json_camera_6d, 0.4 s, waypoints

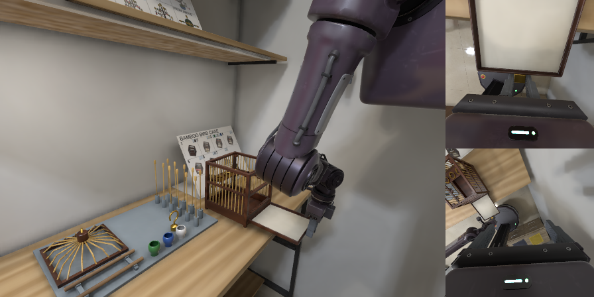R 463 -269 869, -4 96 27, 86 -10 50, 110. L 299 278 742, -12 94 33, 62 -19 77, 23. Base. Camera 487, 4 -96 -27
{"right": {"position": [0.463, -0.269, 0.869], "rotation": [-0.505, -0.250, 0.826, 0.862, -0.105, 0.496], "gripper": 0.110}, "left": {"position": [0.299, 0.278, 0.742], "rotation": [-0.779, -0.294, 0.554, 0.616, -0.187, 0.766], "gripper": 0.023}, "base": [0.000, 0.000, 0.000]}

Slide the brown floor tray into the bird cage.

{"right": {"position": [0.463, -0.269, 0.869], "rotation": [-0.505, -0.250, 0.826, 0.862, -0.105, 0.496], "gripper": 0.110}, "left": {"position": [0.291, 0.275, 0.748], "rotation": [-0.779, -0.296, 0.553, 0.615, -0.187, 0.766], "gripper": 0.000}, "base": [0.000, 0.000, 0.000]}
